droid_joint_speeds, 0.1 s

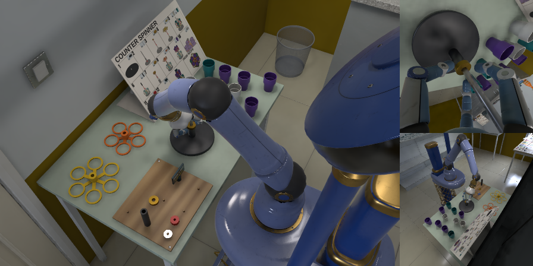R joints -21 32 -30 114 -26 41 111, 465 -159 99, -6 -53 -85, -10 -84 53, 40, tips 0 -33 146, 21 14 146, -21 14 146. Torso joints 528. Base. Camera -27 550 1156, 33 -51 -79, -86 -51 -2

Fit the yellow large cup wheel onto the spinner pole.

[-0.26, -0.06, 0.05, -0.09, 0.07, 0.27, 0.16, 0.68, 0.000, 0.009, 0.001, 0.019, 0.007, 0.000, -0.012, 0.006, 0.000, 0.000, 0.000, 0.000, 0.00]
